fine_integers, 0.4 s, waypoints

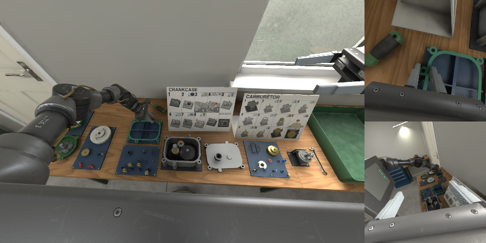R 411 -291 549, 10 97 -24, 99 -13 -8, 110. L 614 228 27, 1 -51 -86, -100 0 -1, 24. Base. Head 3 56. Camera 121 3 750, 56 3 -83, 5 -100 0
41119,-29084,54864,-15126,-12491,-11009,11000,61403,22788,2677,19227,-19252,5363,2446,0,0,0,512,9787

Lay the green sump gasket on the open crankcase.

41125,-29094,54861,-15127,-12493,-11010,11000,60692,21593,16081,19257,-19212,5311,1692,0,1,-1,498,9778
